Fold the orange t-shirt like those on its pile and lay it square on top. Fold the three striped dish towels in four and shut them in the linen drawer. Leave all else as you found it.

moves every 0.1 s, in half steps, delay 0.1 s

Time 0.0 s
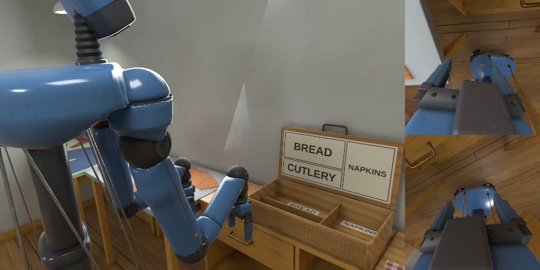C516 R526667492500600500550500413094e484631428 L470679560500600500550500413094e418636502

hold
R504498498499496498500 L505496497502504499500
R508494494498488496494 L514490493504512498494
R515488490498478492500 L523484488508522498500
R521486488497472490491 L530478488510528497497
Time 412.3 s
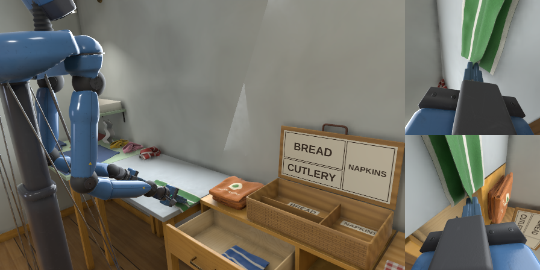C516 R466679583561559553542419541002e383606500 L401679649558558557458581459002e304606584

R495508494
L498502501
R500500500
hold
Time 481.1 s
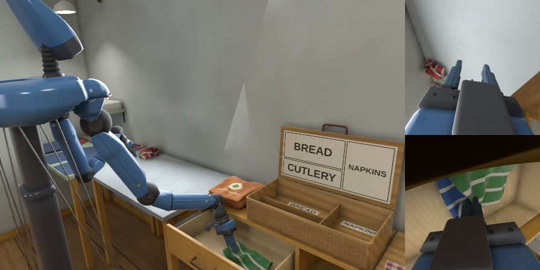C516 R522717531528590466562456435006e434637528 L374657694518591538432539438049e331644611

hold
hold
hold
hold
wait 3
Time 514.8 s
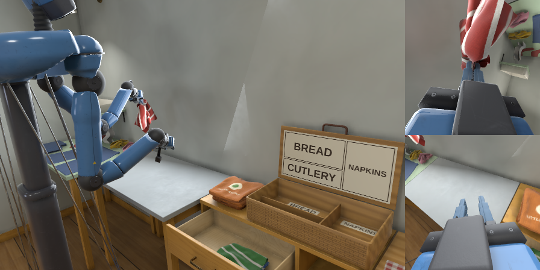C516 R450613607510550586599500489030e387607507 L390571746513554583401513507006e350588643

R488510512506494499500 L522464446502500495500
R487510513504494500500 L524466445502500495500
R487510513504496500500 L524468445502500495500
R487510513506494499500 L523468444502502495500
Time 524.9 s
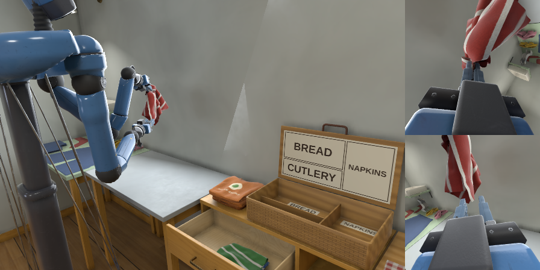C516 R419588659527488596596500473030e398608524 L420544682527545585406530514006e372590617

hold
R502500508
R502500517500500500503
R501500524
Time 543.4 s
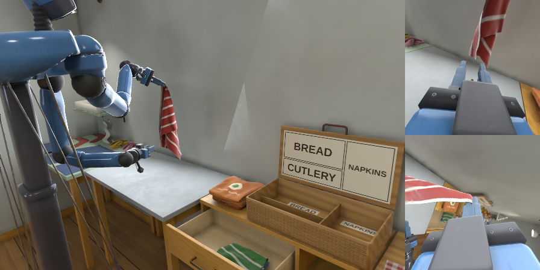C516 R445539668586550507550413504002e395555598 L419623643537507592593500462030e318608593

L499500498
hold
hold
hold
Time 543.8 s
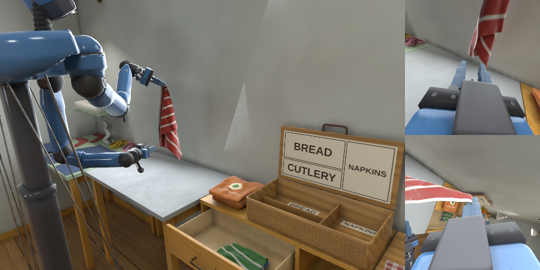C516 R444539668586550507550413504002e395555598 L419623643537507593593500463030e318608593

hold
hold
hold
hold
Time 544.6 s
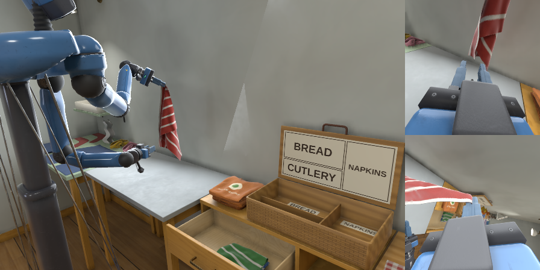C516 R445539668586550507550413504002e395555598 L419623643537507593593500463030e318608593

hold
hold
hold
hold
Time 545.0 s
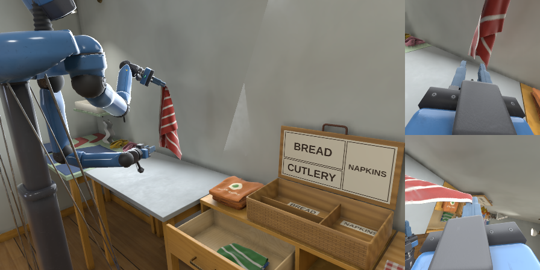C516 R445539668586550507550413504002e395555598 L419623643537507593593500463030e318608593

hold
hold
hold
hold
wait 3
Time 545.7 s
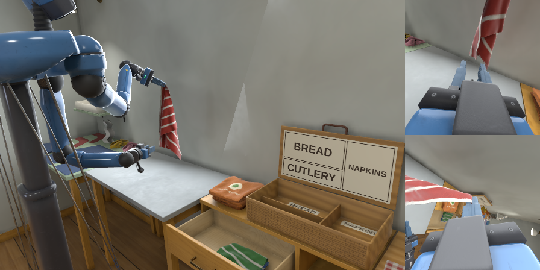C516 R445539668586550507550413504002e395555598 L419623643537507593593500463030e318608593

hold
hold
hold
hold
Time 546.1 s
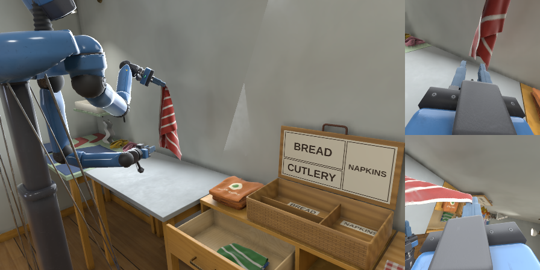C516 R445539668586550507550413504002e395555598 L419623643537507593593500463030e318608593

hold
hold
hold
hold
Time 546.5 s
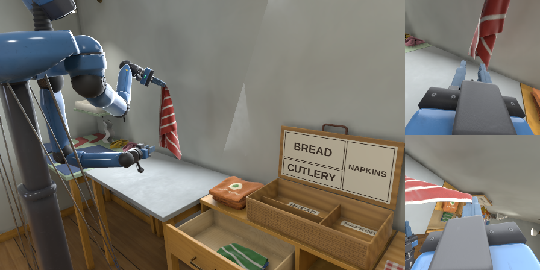C516 R445539668586550507550413504002e395555598 L419623643537507593593500463030e318608593

hold
hold
hold
hold
L504500509
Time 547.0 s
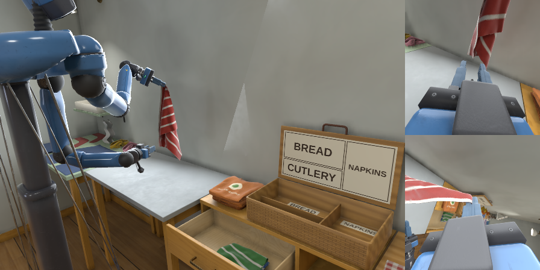C516 R445539668586550507550413504002e395555598 L419623643537507593593500463030e318608593

L509502518
L515504526
L518504531
L518504536
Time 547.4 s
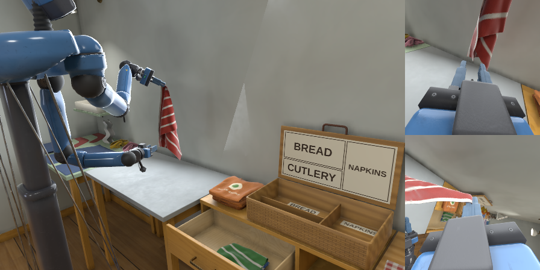C516 R444539668586550507550413504002e395555598 L422624649537507593593500463030e321608593

L518502536
L517502534
L517504534
L515502535
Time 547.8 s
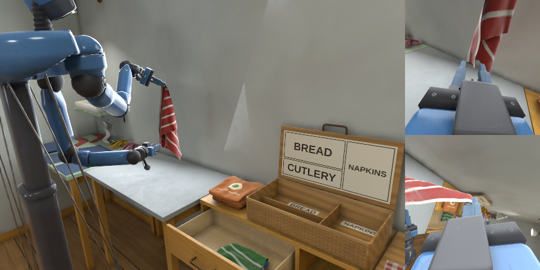C516 R445539668586550507550413504002e395555598 L426625657537507593593500463030e326608593

L513502536
L510500529
L506500517
L502500508
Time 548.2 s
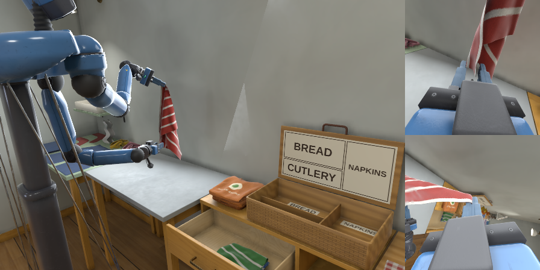C516 R445539668586550507550413504002e395555598 L428625663537507593593500463030e329608594

hold
hold
L502498499500500500484
hold
L500500500
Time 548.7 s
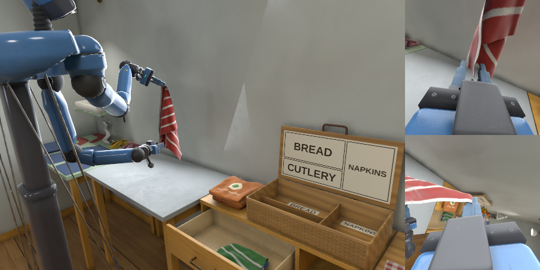C516 R444539668586550507550413504002e395555598 L429625664537507593593500463030e329608594

hold
hold
hold
L499500498500500500485
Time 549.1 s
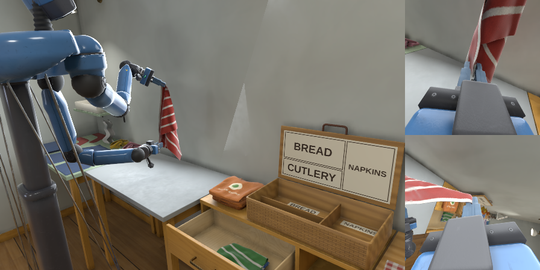C516 R445539668586550507550413504002e395555598 L429625664537507593593500463014e329608594

hold
hold
L500498500
hold
hold
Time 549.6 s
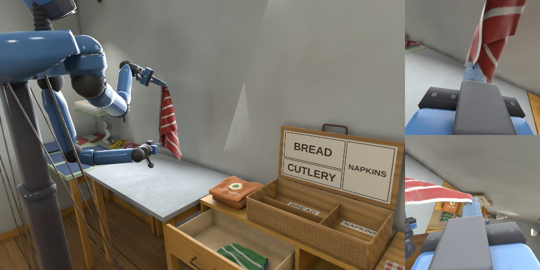C516 R445539668586550507550413504002e395555598 L429625664537507593593500463002e329608594

hold
hold
hold
hold
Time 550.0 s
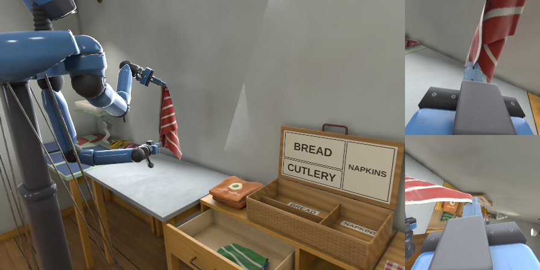C516 R445539668586550507550413504002e395555598 L429625664537507593593500463002e329608594

hold
hold
R508506489501498502500 L500498500500502504500
R519512479501496502500 L498498501503506510500
R528520471499494503500 L496496502503512514500
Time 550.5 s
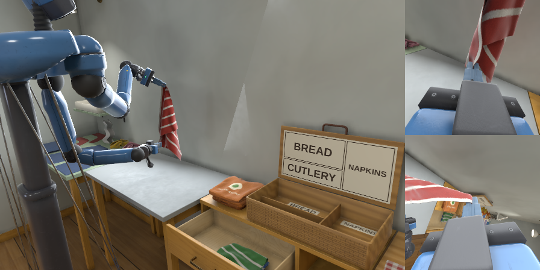C516 R447540666586550509550414505002e397559597 L429625664539507592592504461002e328608594

R530524463499490503500 L496496502501514520500
R533526459499490503500 L496494502501514520500
R532526457499490503500 L496494502501516520500
R531528458499490503500 L495494503502516521500
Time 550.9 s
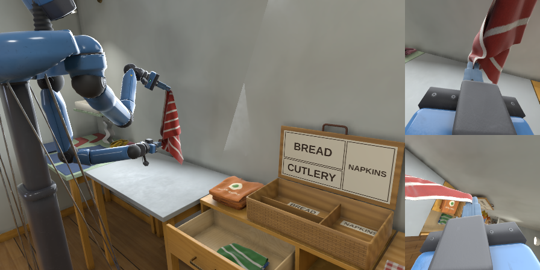C516 R453545659584552514551415509002e400567592 L428624664546513588587515452002e324608594

R529530459499490503500 L495494503502516521500
R529530459499490503500 L496494502502516521500
R526530458500488504500 L496494502504516521500
R526530458500488504500 L496494500502516521500
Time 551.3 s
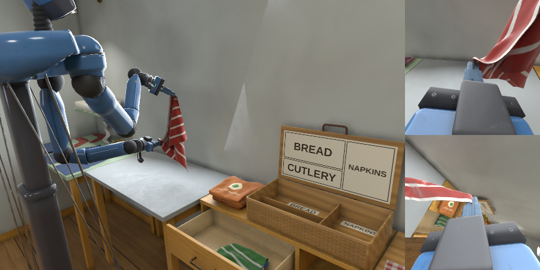C516 R460553648581554523553416514002e406580581 L427623665555521581575531441002e319608592

R525532456499490503500 L496492500502514521500
R525534456497490504500 L496490502502516521500
R523534457497488504500 L496492502503516523500
R522534458498488505500 L496492500503516523500
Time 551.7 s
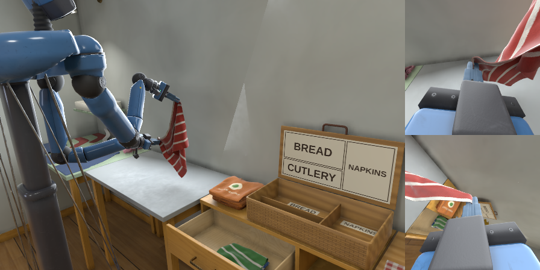C516 R466561639577557529553418520002e409588571 L426621665560530574561543433002e317608591

R519536457498490505500 L493490499501518524500
R516536456498490505500 L492488497501518524500
R514536455496490506500 L490488494503516523500
R513536454495490507500 L487486493503516523500
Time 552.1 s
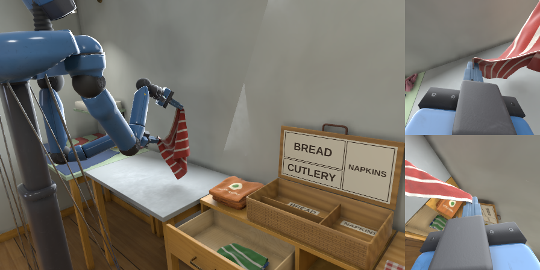C516 R469568630573560534554420525002e411594563 L425619665563539567545552428002e317608590

R510536453496490506500 L487486491503516523500
R505536453496492506500 L485486487502516521500
R503536452496492506500 L484484486502518521500
R501536453496490506500 L481484485502518521500
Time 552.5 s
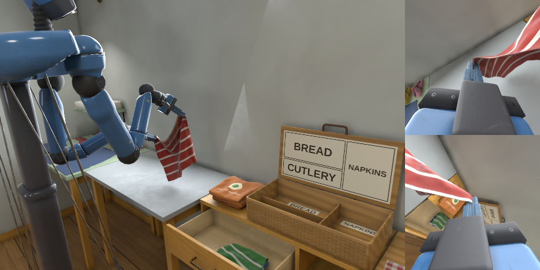C516 R471577618566565538556424532002e412601550 L421616662563550559523560424002e316608590

R499536453496490506500 L481486485502516521500
R498536452496492506500 L481488485501516524500
R496536451496492506500 L480490483501516524500
R494538452495490507500 L478492482503516523500
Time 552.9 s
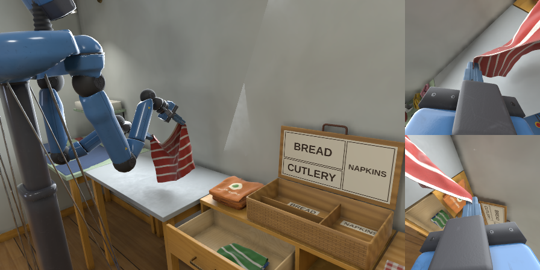C516 R471584609561568540557427537002e410604541 L417613659561559552505563423002e317608590

R492538453495490507500 L478494482503516523500
R490538453493492508500 L477496480501516524500
R488538453491492509500 L475498477501518524500
R485538452489494510500 L472500476501518524500
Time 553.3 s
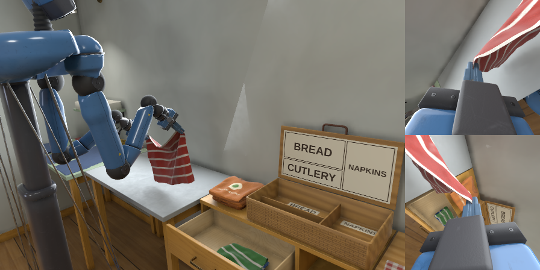C516 R469594597553574541558433546002e405607527 L411612653555570545481563425002e318608591

R482536451489496510500 L471500474501516524500
R480536452489496510500 L471500472501516524500
R480536450489496510500 L470500470503518523500
R478536451488496508500 L466500468503518523500
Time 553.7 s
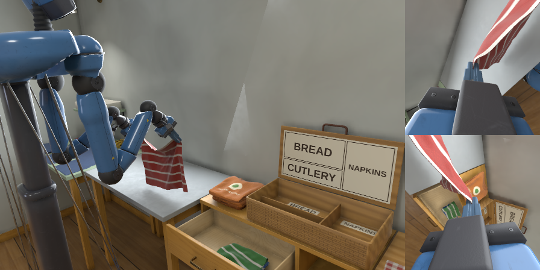C516 R465601587547580537561440552002e401608521 L405612648548578540463559428002e319608591

R474534453488496508500 L463500467501516524500
R472532453489496510500 L463502467501516524500
R473532455489496510500 L465502466500516522500
R479524466490496507500 L473500473500512518500
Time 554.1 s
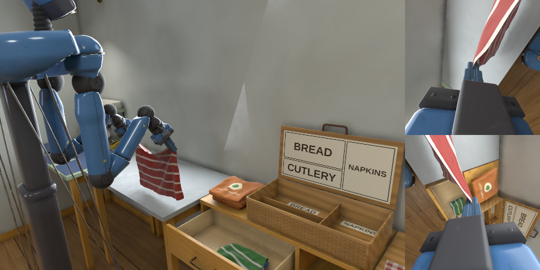C516 R459610575540586531563450559002e393608511 L397612640537586534442551436002e317608590

R484516477494496505500 L482500482501508511500
R492508488 L491500491501504506500
L496500497499502503500
R500500500
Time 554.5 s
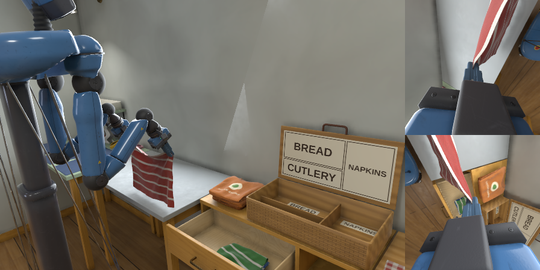C516 R457612572537588529563453562002e390608509 L394612637534588533437547439002e316608590

hold
hold
hold
hold
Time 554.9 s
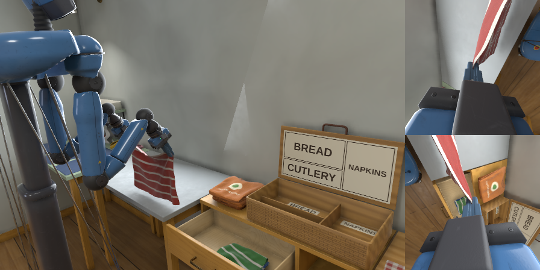C516 R457612572537588529563453562002e390608509 L394612637534588533437547438002e316608590

L500500500
hold
hold
hold
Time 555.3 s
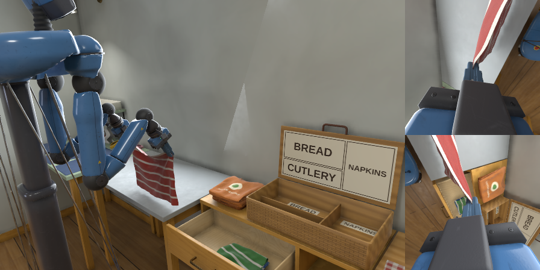C516 R457612572537588529563453562002e390608509 L394612637534588533437547438002e316608590

hold
hold
hold
hold
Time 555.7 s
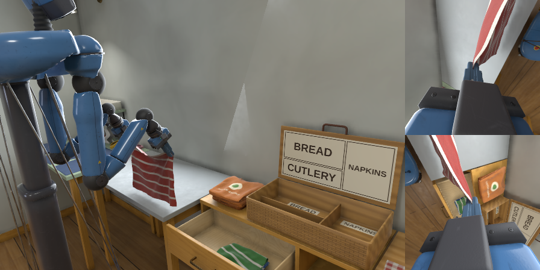C516 R457612572537588529563453562002e390608509 L394612637534588533437547438002e316608590

hold
hold
hold
hold
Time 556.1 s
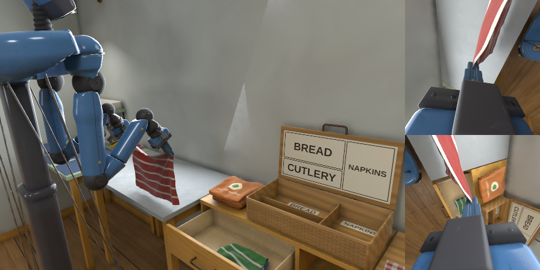C516 R457612572537588529563453562002e390608509 L394612637534588533437547438002e316608590

hold
hold
hold
hold
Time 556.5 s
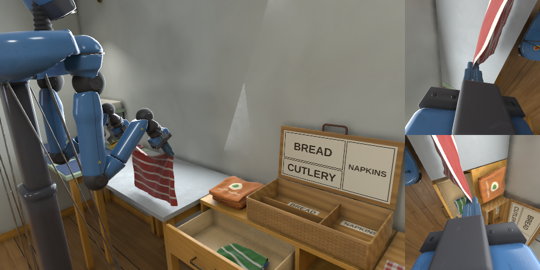C516 R457612572537588529563453562002e390608509 L394612637534588533437547438002e316608590

hold
hold
hold
hold
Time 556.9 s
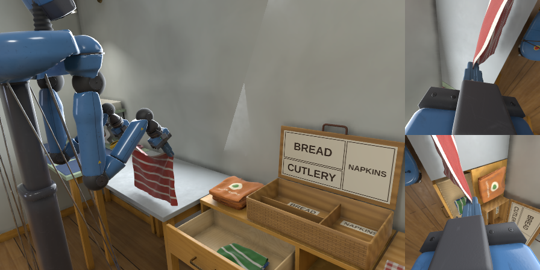C516 R457612572537588529563453562002e390608509 L394612637534588533437547438002e316608590

hold
hold
hold
hold
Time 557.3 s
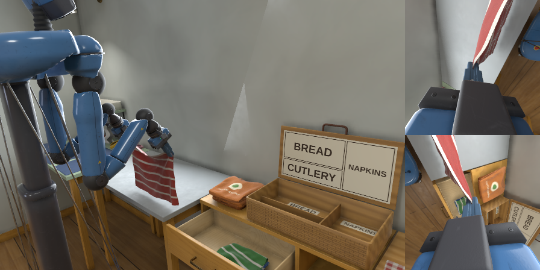C516 R457612572537588529563453562002e390608509 L394612637534588533437547438002e316608590

hold
hold
hold
hold
R501502502497502499500 L500502500
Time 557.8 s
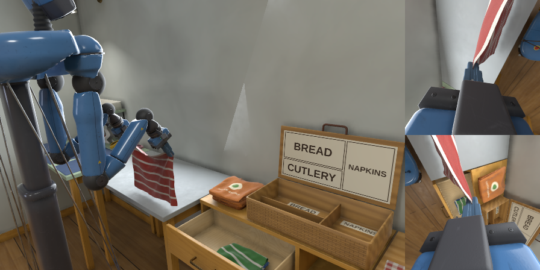C516 R457612572537588529563453562002e390608509 L394612637534588533437547438002e316608590

R503504501496504496500 L503502501499502498500
R504504500495504494500 L504504503496504496500
R505506502492506493500 L502506504496504496500
R506506504491506491500 L503506505496504496500
